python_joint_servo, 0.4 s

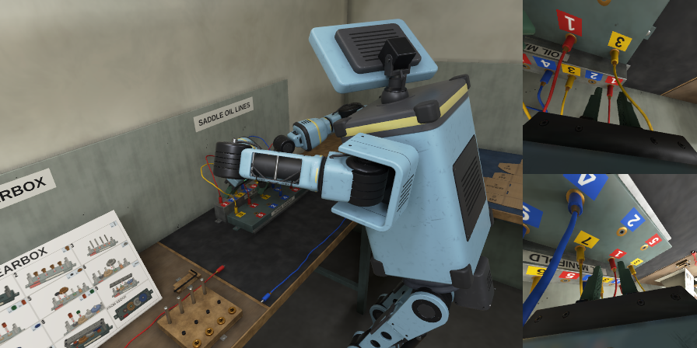R joints 99 22 -98 82 81 -43 11, 582 2 91, 29 49 -82, -79 60 8, 28. L joints 113 21 -115 88 58 -64 86, 627 129 122, 56 12 -82, -12 99 6, 28. Torso joints 470. Base. Camera -239 915 760, 59 -67 -44, -77 -63 -8
right.servo_j([1.721, 0.379, -1.711, 1.429, 1.417, -0.751, 0.196])
right.gripper.move(0.028)
left.servo_j([1.980, 0.373, -2.003, 1.531, 1.013, -1.111, 1.506])
left.gripper.move(0.028)
torso.move(0.470)
base.move(0.000, 0.000, 0.000)

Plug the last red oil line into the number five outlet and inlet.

right.servo_j([1.770, 0.445, -1.665, 1.512, 1.501, -0.864, 0.460])
left.servo_j([2.089, 0.427, -2.022, 1.662, 1.111, -1.088, 1.221])
